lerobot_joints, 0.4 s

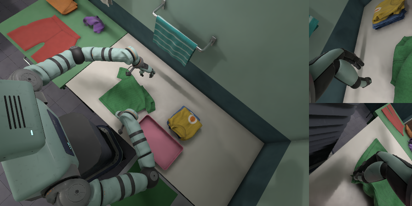R joints 62 33 -71 108 92 -79 -2, 349 4 30, 6 -20 -98, -27 94 -21, 0, tips 12 34 105, 18 40 105, 3 40 106. L joints 55 40 -33 90 77 -83 33, 598 148 131, 0 0 -100, -83 55 0, 33, tips 13 -17 104, 18 -62 105, 4 -63 105. Torso joints 225. Base. Camera 323 -230 1037, 24 22 -95, 85 -52 10
{"right_j1.pos": 62.0, "right_j2.pos": 33.4, "right_j3.pos": -70.6, "right_j4.pos": 108.3, "right_j5.pos": 92.2, "right_j6.pos": -78.5, "right_j7.pos": -1.6, "right_grip.pos": 0, "right_thumb_x.pos": 12.0, "right_thumb_y.pos": 33.7, "right_thumb_z.pos": 105.1, "right_index_x.pos": 18.1, "right_index_y.pos": 40.4, "right_index_z.pos": 105.0, "right_middle_x.pos": 3.2, "right_middle_y.pos": 39.7, "right_middle_z.pos": 106.0, "left_j1.pos": 54.6, "left_j2.pos": 40.2, "left_j3.pos": -32.9, "left_j4.pos": 89.9, "left_j5.pos": 76.8, "left_j6.pos": -83.2, "left_j7.pos": 32.5, "left_grip.pos": 41, "left_thumb_x.pos": 12.8, "left_thumb_y.pos": -16.7, "left_thumb_z.pos": 104.0, "left_index_x.pos": 17.7, "left_index_y.pos": -62.0, "left_index_z.pos": 105.0, "left_middle_x.pos": 3.9, "left_middle_y.pos": -62.7, "left_middle_z.pos": 105.2, "t1.pos": 225.4, "forward.pos": 0.0, "left.pos": 0.0, "turn_left.pos": 0.0}

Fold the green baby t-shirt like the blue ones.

{"right_j1.pos": 62.0, "right_j2.pos": 33.3, "right_j3.pos": -70.7, "right_j4.pos": 108.3, "right_j5.pos": 92.2, "right_j6.pos": -78.5, "right_j7.pos": -1.7, "right_grip.pos": 0, "right_thumb_x.pos": 18.6, "right_thumb_y.pos": 72.0, "right_thumb_z.pos": 81.2, "right_index_x.pos": 14.1, "right_index_y.pos": 16.3, "right_index_z.pos": 90.2, "right_middle_x.pos": 5.4, "right_middle_y.pos": 25.0, "right_middle_z.pos": 97.3, "left_j1.pos": 52.6, "left_j2.pos": 38.5, "left_j3.pos": -33.2, "left_j4.pos": 86.2, "left_j5.pos": 82.3, "left_j6.pos": -78.4, "left_j7.pos": 14.3, "left_grip.pos": 42, "left_thumb_x.pos": 12.6, "left_thumb_y.pos": -16.0, "left_thumb_z.pos": 104.0, "left_index_x.pos": 17.5, "left_index_y.pos": -62.6, "left_index_z.pos": 104.9, "left_middle_x.pos": 4.1, "left_middle_y.pos": -62.8, "left_middle_z.pos": 105.1, "t1.pos": 225.4, "forward.pos": 0.1, "left.pos": -0.2, "turn_left.pos": 0.0}
